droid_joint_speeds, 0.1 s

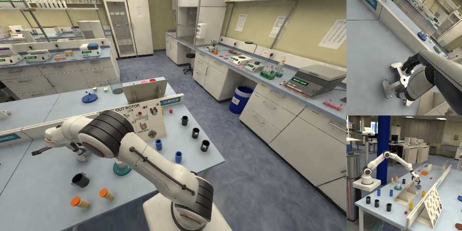R joints -40 40 82 -50 39 55, 676 432 76, 0 0 -100, 100 6 0, 69, tips 22 21 177, 34 112 178, 9 112 178, -14 57 94, -30 55 85. Torso joints 537. Base. Camera 14 117 759, 63 -37 -68, -50 -86 0

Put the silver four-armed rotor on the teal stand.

[0.14, 0.05, -0.03, 0.14, -0.15, -0.22, 0.49, 0.000, 0.000, 0.000, 0.000, 0.000, 0.000, 0.000, 0.000, 0.000, 0.000, 0.000, 0.000, 0.000, 0.000, 0.000, 0.001, 0.000, 0.000, 0.00]
